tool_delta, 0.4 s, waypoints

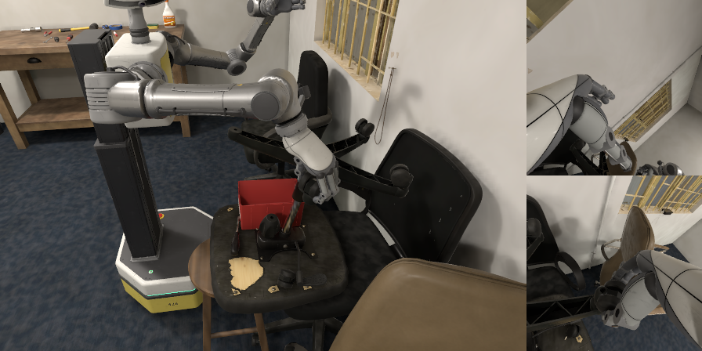R 111 455 606, -1 97 24, 72 18 -67, 46, tips 13 18 134, 25 81 135, 7 81 135, -11 81 132. L 77 196 1355, 0 -2 -100, -98 21 0, 104, tips 9 10 133, 25 -112 135, 7 -113 135, -11 -113 131. Camera 1545, 0 58 82, 100 0 0

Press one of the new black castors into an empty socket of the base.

R500500500500500500513t499494500i500507500m500507500r500507500 L500500500500500500500
